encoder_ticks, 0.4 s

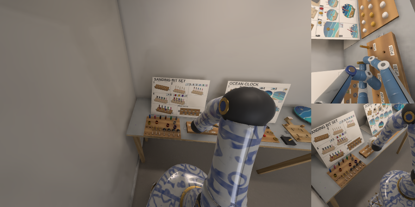R joints -16 26 -2 136 -122 43 -14, 540 -31 920, 69 -43 -58, -45 36 -81, 15, tips 0 27 99, 9 3 148, -8 4 148. Torso joints 516. Base. Camera 15 180 1541, 64 25 -72, 36 -93 0
1871,2346,2028,3595,657,2535,1889,15,0,27,99,9,3,148,-8,4,148,516,0,0,2048

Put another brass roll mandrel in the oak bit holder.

1874,2366,2032,3594,641,2547,1911,1,0,27,99,1,2,144,0,2,144,516,0,0,2048
